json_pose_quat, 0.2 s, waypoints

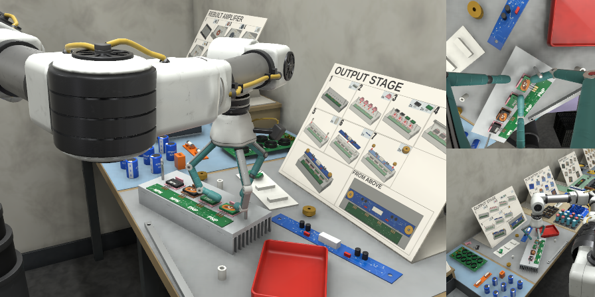R 404 -406 819, 0 0 -100, -99 -16 0, 44, tips 0 -28 168, 24 14 167, -24 14 168. Base. Camera -59 -1003 1246, 55 75 -36, 80 -59 0
{"arm": {"position": [0.404, -0.406, 0.819], "rotation": [0.000, 0.763, -0.646, 0.002], "gripper": 0.044, "thumb": [0.000, -0.028, 0.168], "index": [0.024, 0.014, 0.167], "middle": [-0.024, 0.014, 0.168]}, "base": [0.000, 0.000, 0.000]}

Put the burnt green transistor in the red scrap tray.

{"arm": {"position": [0.404, -0.407, 0.809], "rotation": [0.000, 0.766, -0.643, 0.001]}}
